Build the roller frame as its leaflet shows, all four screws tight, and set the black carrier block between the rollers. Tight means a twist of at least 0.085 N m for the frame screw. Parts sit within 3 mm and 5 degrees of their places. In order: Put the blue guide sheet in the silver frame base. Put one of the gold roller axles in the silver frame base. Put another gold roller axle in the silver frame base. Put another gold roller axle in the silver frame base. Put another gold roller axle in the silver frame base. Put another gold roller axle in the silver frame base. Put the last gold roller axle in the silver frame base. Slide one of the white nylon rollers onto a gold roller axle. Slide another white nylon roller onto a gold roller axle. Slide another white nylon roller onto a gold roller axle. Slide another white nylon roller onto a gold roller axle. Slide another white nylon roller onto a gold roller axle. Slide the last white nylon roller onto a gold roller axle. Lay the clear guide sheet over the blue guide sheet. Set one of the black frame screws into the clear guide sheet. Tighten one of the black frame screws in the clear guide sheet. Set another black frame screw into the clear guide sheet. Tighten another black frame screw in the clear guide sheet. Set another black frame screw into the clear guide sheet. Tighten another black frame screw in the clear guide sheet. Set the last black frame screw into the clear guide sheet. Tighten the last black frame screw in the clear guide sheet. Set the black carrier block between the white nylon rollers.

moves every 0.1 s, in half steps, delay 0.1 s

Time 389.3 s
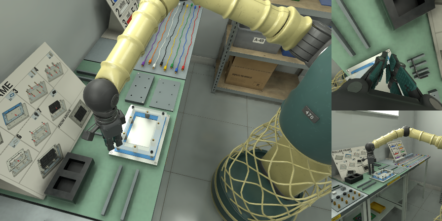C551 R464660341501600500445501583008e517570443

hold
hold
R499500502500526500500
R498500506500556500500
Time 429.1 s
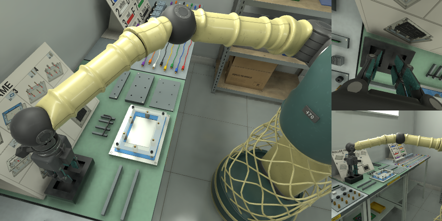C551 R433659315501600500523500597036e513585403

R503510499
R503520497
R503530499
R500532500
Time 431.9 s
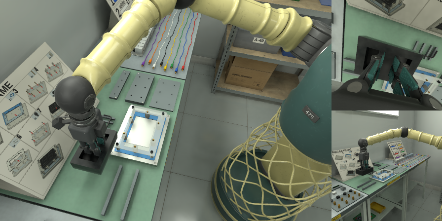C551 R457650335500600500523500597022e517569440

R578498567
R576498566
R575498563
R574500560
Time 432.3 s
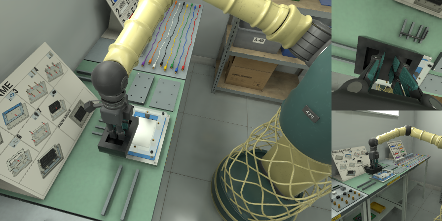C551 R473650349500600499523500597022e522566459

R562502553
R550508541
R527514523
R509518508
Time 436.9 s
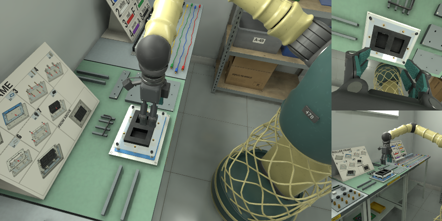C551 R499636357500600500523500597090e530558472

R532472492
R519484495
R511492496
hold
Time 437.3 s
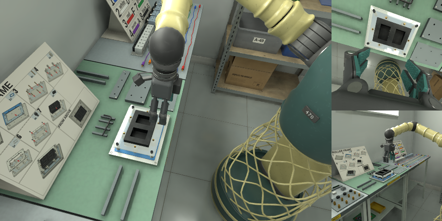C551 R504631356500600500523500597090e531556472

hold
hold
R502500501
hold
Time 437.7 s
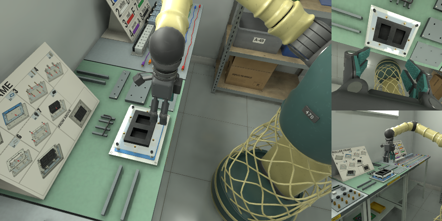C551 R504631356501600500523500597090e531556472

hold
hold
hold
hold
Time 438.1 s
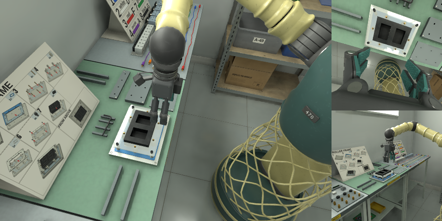C551 R504631356501600500523500597090e531556472

hold
hold
hold
hold
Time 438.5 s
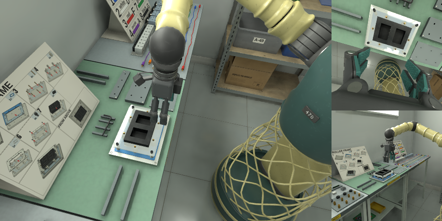C551 R504631356501600500523500597090e531556472

done
